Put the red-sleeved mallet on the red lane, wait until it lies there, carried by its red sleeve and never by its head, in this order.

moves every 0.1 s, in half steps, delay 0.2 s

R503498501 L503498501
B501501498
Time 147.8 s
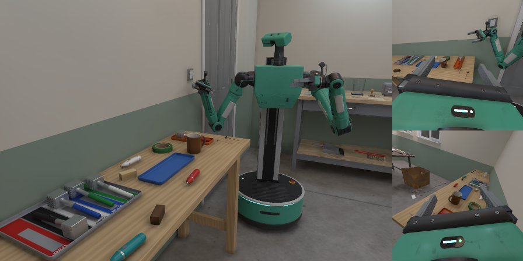C517 R509555662497508400409459500110e538632750 L629536612402506519520530593110e724607641

B502504493
B504509486
B506513479
B509517472
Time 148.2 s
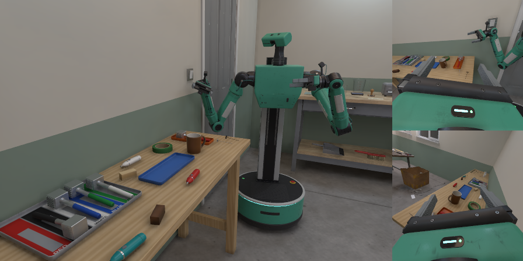C517 R508555664495508400409459501110e539632751 L628536611402506520521530593110e723607640

B511521465
B513524459
B515528453
B517531446
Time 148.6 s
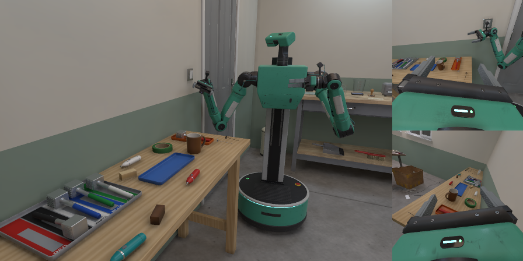C517 R509555671486508401409459510110e546632755 L623536608405506529530530591110e721607629

B518534441
R503498501 B520537437
B522539433
B523541429
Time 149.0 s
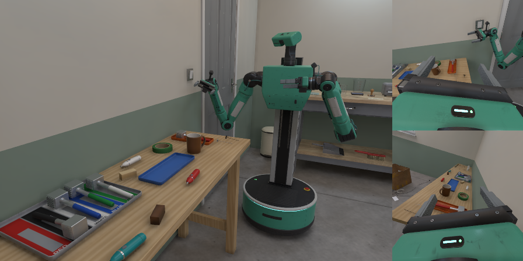C517 R510555686469508405412459525110e561632761 L612536604411506545545530584110e712607608

B524543426
L503498503 B525545423
B526547420
B527547419
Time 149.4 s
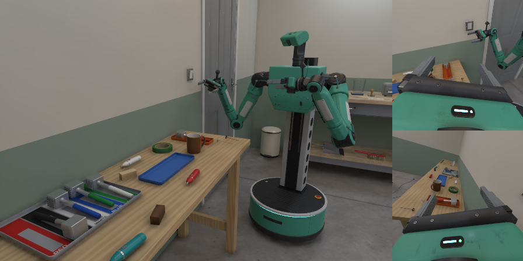C517 R516555704449508414420459544110e582632766 L597536601423506564563530572110e696607584

B527547419
B527547418
B527547417
B527547419
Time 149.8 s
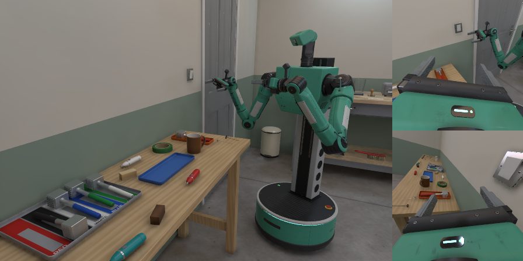C517 R528555721429508430433459562110e606632765 L580536602442506581579530554110e672607560

B526546422
B526545422
B524543426
B523542428
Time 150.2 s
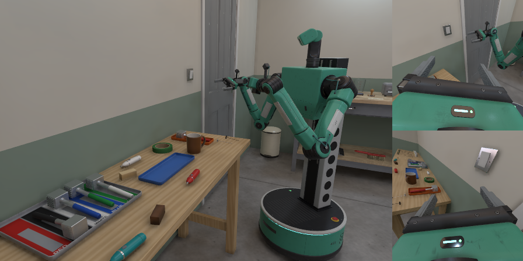C517 R543555736414508450451459577110e631632759 L564536607464506593590530533110e643607544

B522539432
B520536438
B518533444
B517531447
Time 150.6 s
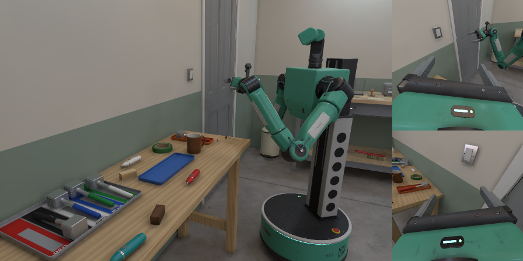C517 R559555745405508469469459586110e650632748 L552536614485506599595530513110e614607536

B515527453
B512524460
B510521466
B508516472
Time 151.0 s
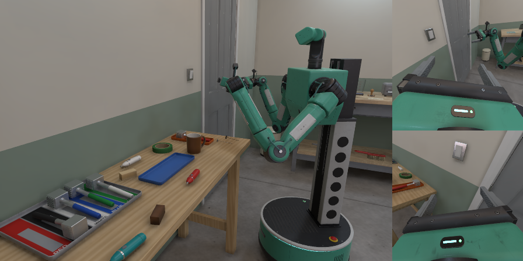C517 R571555749402508485483459590110e662632738 L543536621500506600595530498110e592607534

B506512479
B504508487
B502504494
hold
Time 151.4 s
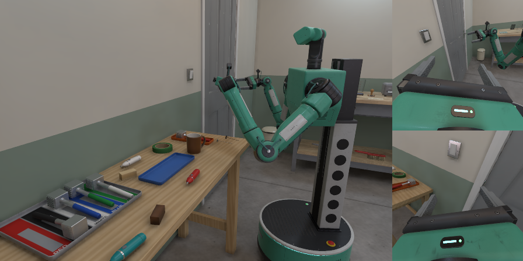C517 R578555751401508492490459591110e668632731 L540536625508506599595530490110e580607535

hold
hold
hold
L497504499497496499460
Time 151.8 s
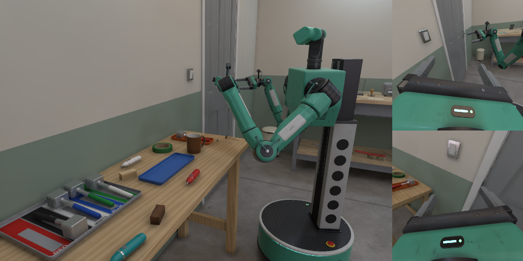C517 R578555751401508493490459591110e669632730 L540536626509506599595530490110e579607535

L494510500494492496460
L489520500492488490460
L484528502488482487464
L478534505484478487500
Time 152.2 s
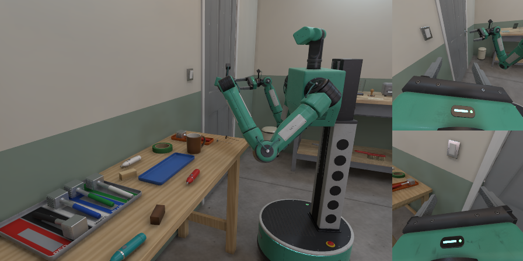C517 R578555751401508493490459591110e668632730 L539538626505509599596527493065e579607534

L476538503481476484500
L473542502480474482500
L474542504481472484500
L476542503481472484500
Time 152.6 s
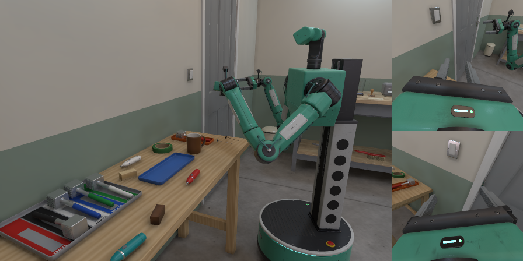C517 R578555751401508493490459591110e668632730 L533546627490522597599515507040e579605529

L477540501482474482500e492490501
L475540502482474482500
L475542502481474484500
L477542501481474484500
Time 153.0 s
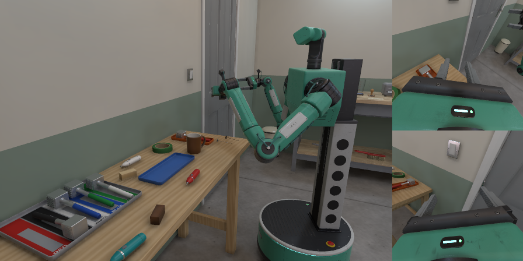C517 R578555751401508493490459591110e668632730 L527556629475538589597504526040e578603527

L477542501481474484500
L477542501480474482500
L478540500480472482500
L478540500481472484500
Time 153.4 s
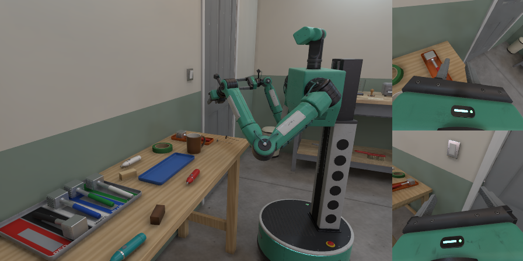C517 R578555751401508493490459591110e668632730 L521566629464555576590498544040e576600528

L478542498481474484500
L480542498480474482500
L482540499480474482500
L482540499481474484500
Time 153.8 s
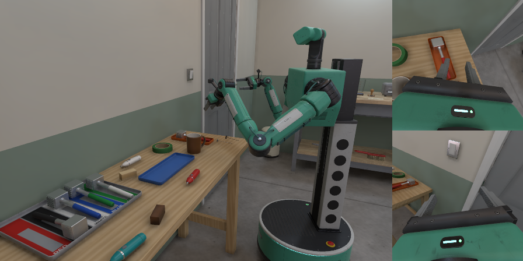C517 R578555751401508493490459591110e668632730 L516576630459570558578494563040e572597533

L482540499482474483500e485492538
L482540499482474482500
L485542500480474482500e481476527
L482546499481474484500e477464518
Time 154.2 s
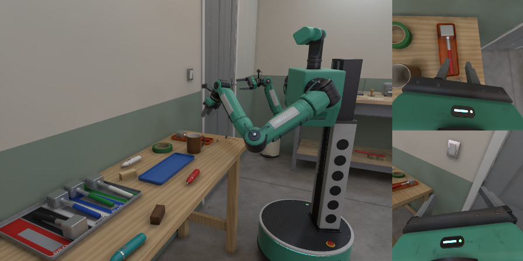C517 R578555751401508493490459591110e668632730 L511585630459583539563495578040e568594539

L480550498481474484500e478464515
L478558500486480486500e484472513
L478558505491488493500
L484548504
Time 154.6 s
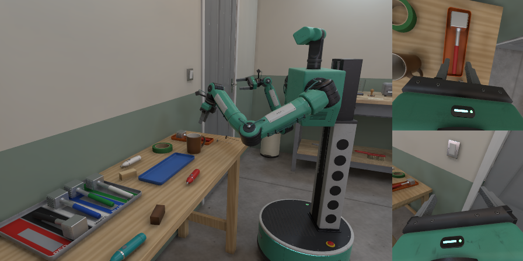C517 R578555751401508493490459591110e669632730 L506597631465592518546500589040e563588545

L491530504500498500500
L497514499
hold
hold
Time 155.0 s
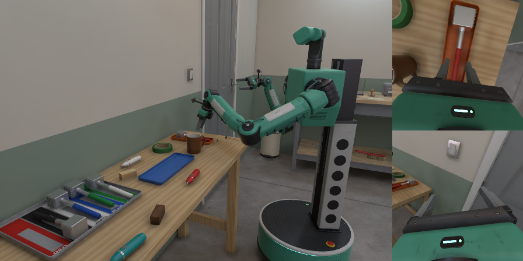C517 R578555751401508493490459591110e669632730 L503606632467593514542502591040e563588547

hold
hold
hold
L503496497
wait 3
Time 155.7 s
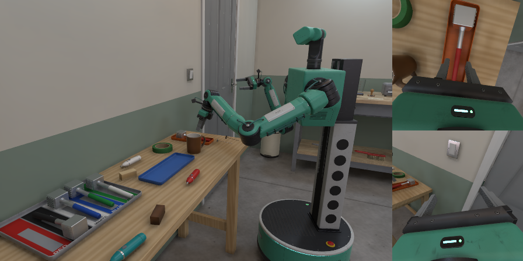C517 R578555751401508493490459591110e669632730 L503606632467593514542502591040e563588547

L496510502500500500494
L491524504
L485542506
L481554508
L481552508
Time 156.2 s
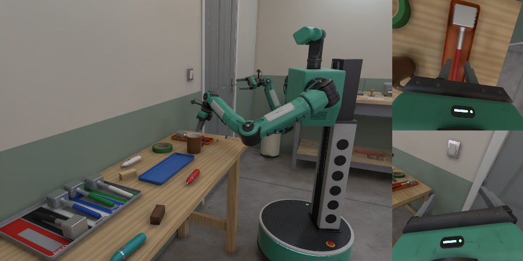C517 R578555751401508493490459591110e669632730 L502609632467593514542502591034e564589547

L485542506
L491532504
L494522500
L497510499
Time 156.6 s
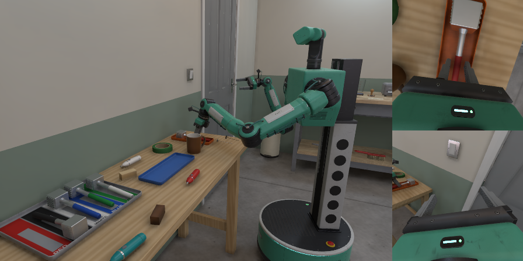C517 R578555751401508493490459591110e669632730 L497620634467593514542502591034e565591550

L500500500500498500500
L502498499
hold
L501498497500500500466
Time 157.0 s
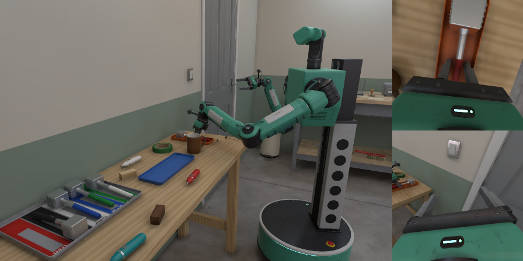C517 R578555751401508493490459591110e669632730 L496624635467593513542502591034e565592551

hold
hold
hold
L501496497
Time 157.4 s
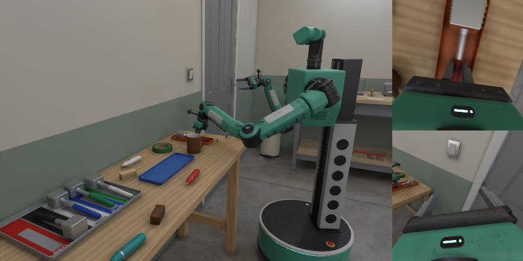C517 R578555751401508493490459591110e669632730 L496624635467593513542502591018e565592551

L501486497
L502470495
L501448493
L501430491
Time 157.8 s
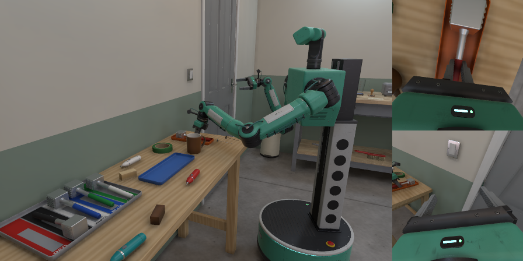C517 R578555751401508493490459591110e669632730 L496622634468594513542502591018e565592551

L500408489
L501396487e482462499
L500392483e483460500
L499392477502498504500
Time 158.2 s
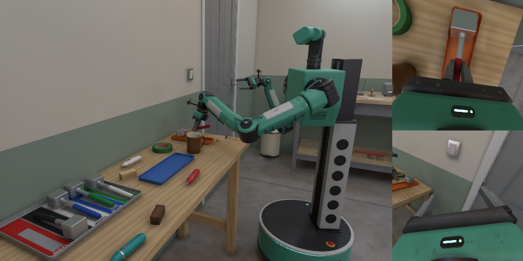C517 R578555751401508493490459591110e669632730 L496606633468594513542502591018e562585550

L497400460501496502500
L495410439499494503500e486440456
L494430421499492503500e495448435
L494452405501492502500
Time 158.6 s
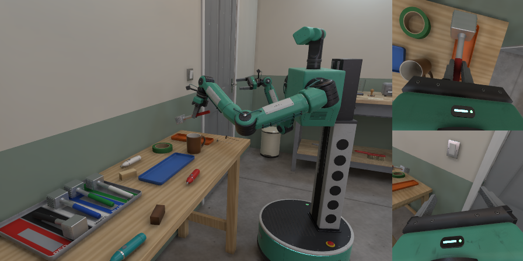C517 R578555751401508493490459591110e669632730 L495584626467594512540502592018e558576548

L493474397501494502500
L493486393499494503500
L493494393499492503500
L493496393499492503500
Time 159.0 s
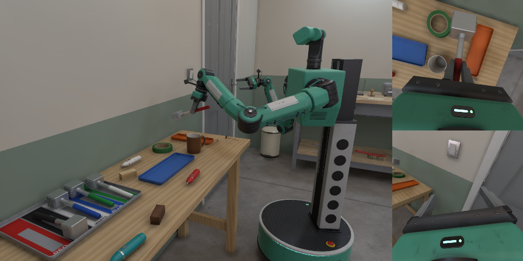C517 R578555751401508493490459591110e668632730 L493576605466594510535503594018e559568533

L494496395499494503500
L493496399499494503500
L495496413499494503500e525504455
L496496431499494503500
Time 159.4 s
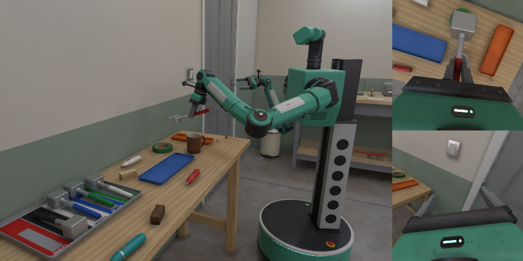C517 R578555751401508493490459591110e668632730 L491576581465594507530504595018e565568517

L497496451
L498494468
L500496485
L503496497
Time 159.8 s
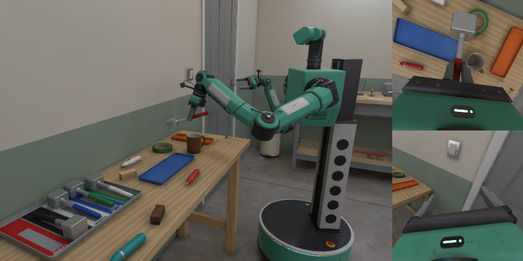C517 R578555751401508493490459591110e669632730 L490576567465593505527505596018e570568508

hold
hold
hold
hold
hold
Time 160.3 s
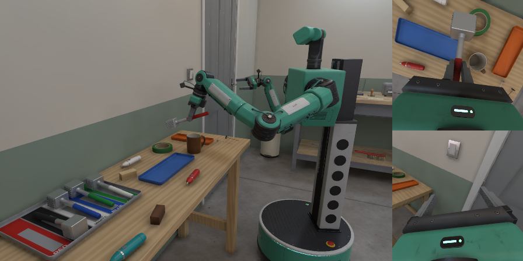C517 R578555751401508493490459591110e669632730 L490576566465593505527505596018e570568507

L503494501
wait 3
B500501500
B502505499
L502496499 B503511498
L500498496502500504500 B505516497
B506521497
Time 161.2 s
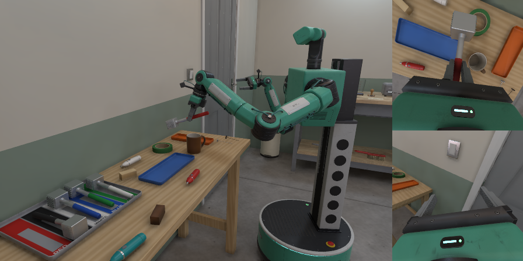C517 R578555750401508493490459591110e668632729 L490576566465593505527505596018e570568507

L501496497 B508526496
B510532495
B511536494
B512540493
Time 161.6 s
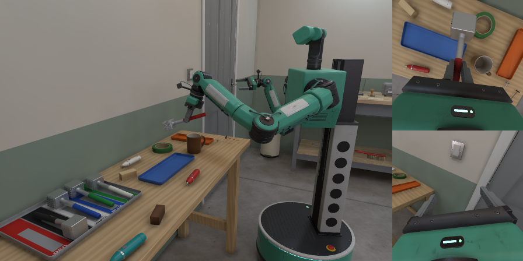C517 R576555742400508494491459591110e666632721 L485576559464593506528505596018e565569499

B514545493
B515550492
B516553491
B517556491
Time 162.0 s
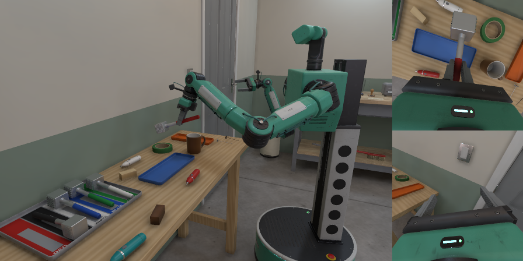C517 R571555727400508496493459591110e661632703 L477576546464593506530505595018e556568483

B518559491
B519561490
B520564490
B520567489
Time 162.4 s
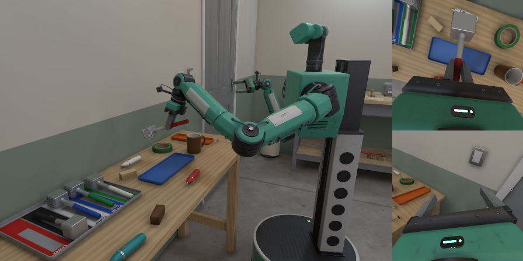C517 R564555705400508499496459591110e653632680 L465576527465593507533505594018e542568463

B521567489
B521569489
B521569489
B521569489
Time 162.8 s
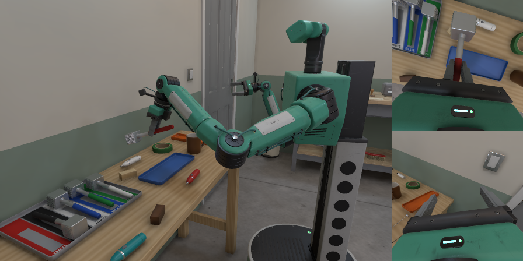C517 R556555681400508502499459591110e644632652 L451576506465593509536505593018e525568439

B521569489
B521568489
B521567489
B520564490
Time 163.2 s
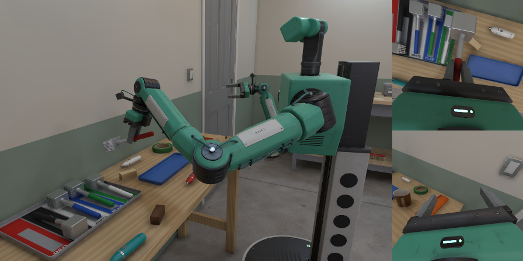C517 R546555655400508506502459591110e633632623 L434576484465593510539505592018e507568414

B519563490
B518560490
B518558491
B517554491
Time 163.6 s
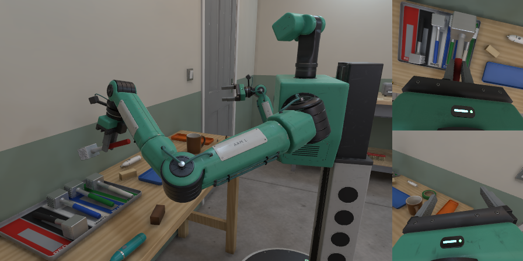C517 R535555631401508509505459591110e621632596 L418576463466593511542505591018e489568392

B516551492
B514548492
B513543493
B512538494
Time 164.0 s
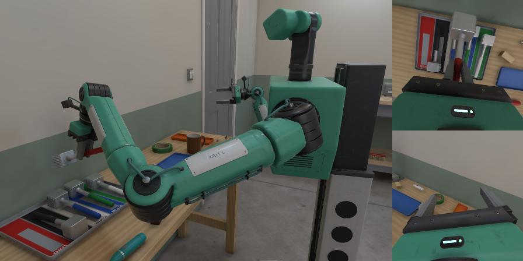C517 R526555611401508512507459591110e611632574 L404576447466593512544505590018e473568373

B510533495
B509529495
B507524496
B505519497
